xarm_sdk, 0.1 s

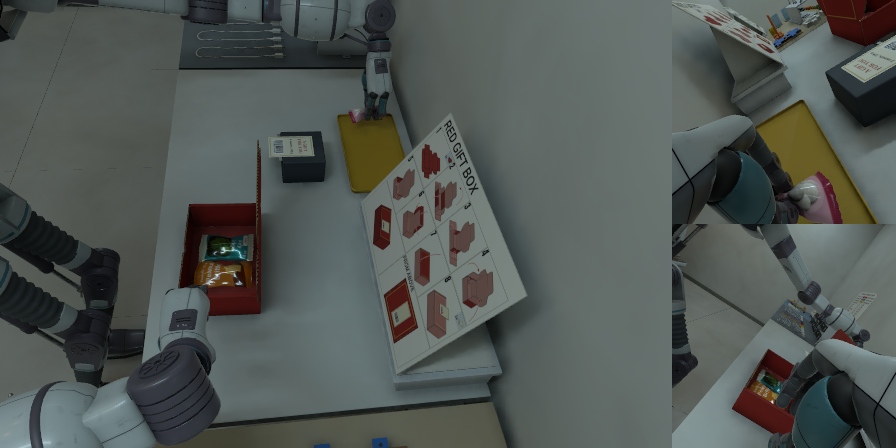R 427 -383 195, 0 26 -97, 4 96 26, 32, tips 21 32 153, 30 84 154, 6 84 154. L 866 323 66, 0 1 -100, -10 100 1, 1, tips 21 -39 153, 30 -60 154, 6 -60 154. Base. Camera 552 -776 953, 14 62 -77, 99 -13 8
right.set_servo_cartesian([426.6, -383.1, 194.6, 165.0, -0.5, 177.6])
right.set_gripper_position(229)
right.move_thumb(21.0, 31.7, 153.0)
right.move_index(29.7, 84.3, 154.4)
right.move_middle(5.8, 84.1, 154.2)
left.set_servo_cartesian([866.3, 323.4, 66.2, 179.6, 0.0, -174.3])
left.set_gripper_position(8)
left.move_thumb(21.1, -38.9, 153.0)
left.move_index(29.7, -60.3, 154.2)
left.move_middle(6.3, -60.4, 153.9)
base.move(0.0, 0.0, 0.0)

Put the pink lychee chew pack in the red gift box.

right.set_servo_cartesian([425.6, -382.8, 194.3, 165.0, -0.5, 177.6])
right.move_thumb(21.1, 31.5, 153.0)
right.move_index(29.6, 83.8, 154.5)
left.set_servo_cartesian([845.9, 304.5, 98.2, 180.0, -0.2, -175.2])
left.set_gripper_position(0)
left.move_thumb(22.2, -48.6, 150.8)
left.move_index(29.0, -54.9, 152.0)
left.move_middle(6.4, -58.4, 152.9)
base.move(-0.2, 0.1, 0.0)
